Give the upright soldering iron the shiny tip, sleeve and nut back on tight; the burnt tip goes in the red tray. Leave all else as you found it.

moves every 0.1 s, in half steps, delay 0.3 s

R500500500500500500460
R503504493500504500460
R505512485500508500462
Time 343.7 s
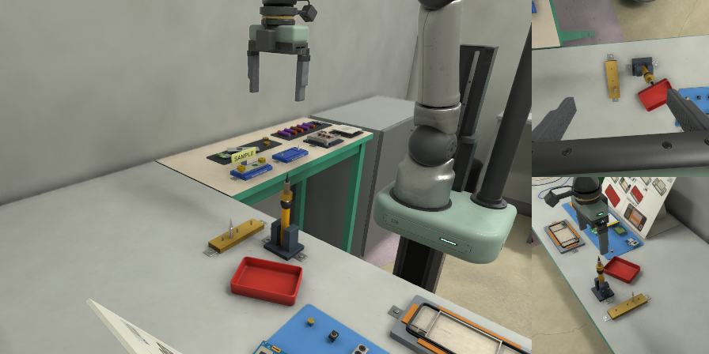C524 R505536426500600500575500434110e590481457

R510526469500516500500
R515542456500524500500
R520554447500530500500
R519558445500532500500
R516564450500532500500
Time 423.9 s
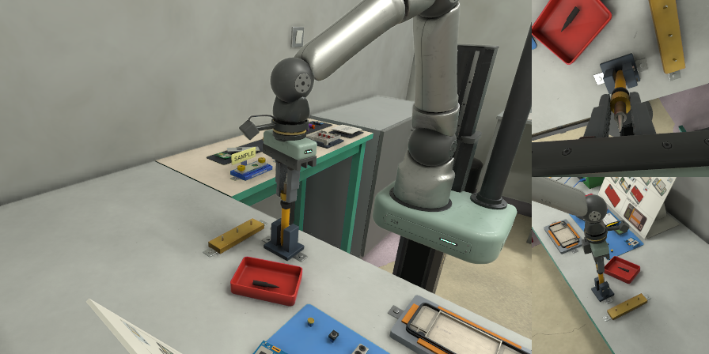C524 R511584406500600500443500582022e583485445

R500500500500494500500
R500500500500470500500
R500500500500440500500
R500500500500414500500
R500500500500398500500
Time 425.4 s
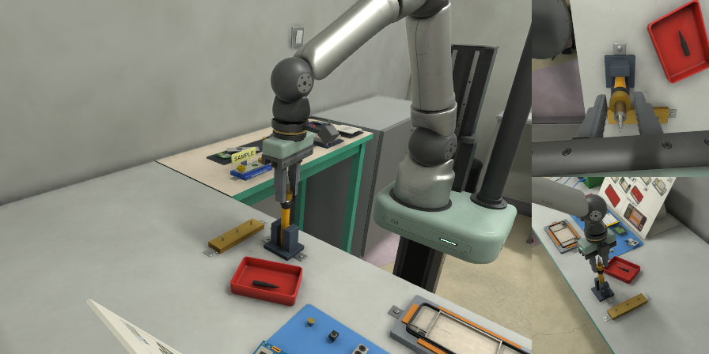C524 R511584406500600500448500415032e580485450

R500500500500390500500
R500500500502392500500
R500500500502392500500
R500500500500392500500
R500500502500390500500
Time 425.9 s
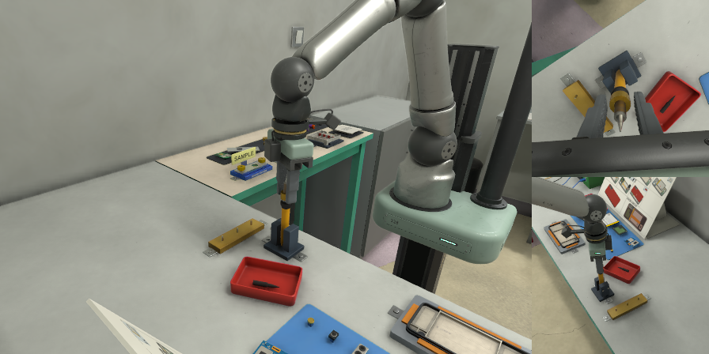C524 R511584406500600500548500412032e578485453

R500500500500390500500
R500500500500392498500e485502517
R500500500500392500500
R498500500500392500500
R500500498500392500500
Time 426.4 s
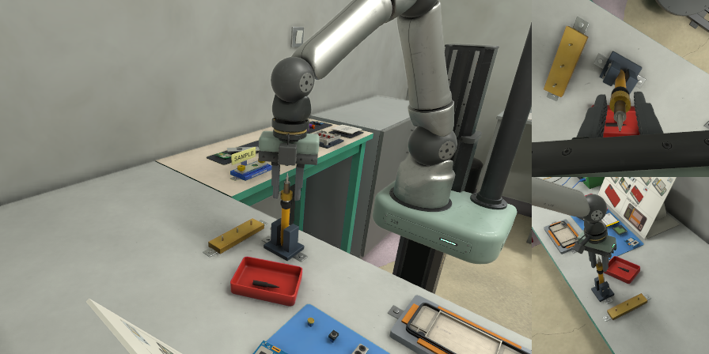C524 R511583406500600500600500497032e577485455

R500500500500392500500
R500500502500390500500
R500500500500390500500
R500500500500392500500
R502500500500392500500
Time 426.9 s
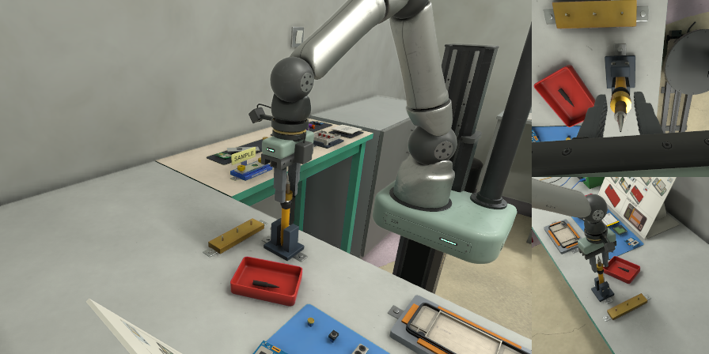C524 R511583406500600500553500585032e573486459

R500500500500394500500
R500500500500408498500
R500500500500426500500e479510525
R500500500500458500500
R498498500500486500500
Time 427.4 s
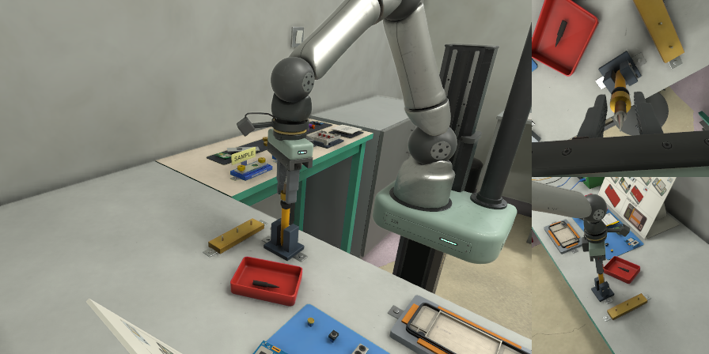C524 R511583406500600500455500589032e570487463

R500500498
R500500500500502500468
hold
R500500500
hold
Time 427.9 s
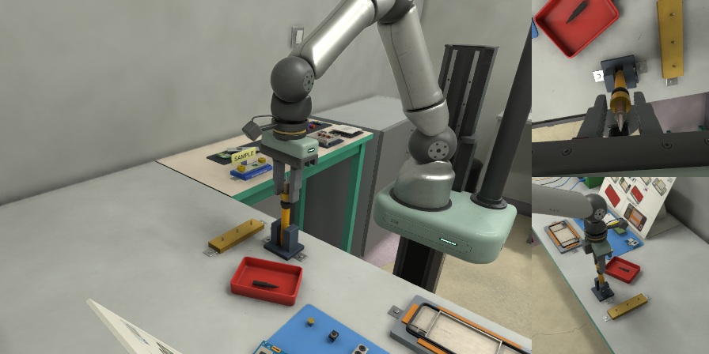C524 R511583406500600500433500574026e568488467

R500500500500504500500
R500500500500530500500
R500500500500560500500
R500500500500586500500
R500500500500602500500
R500500500500608500500
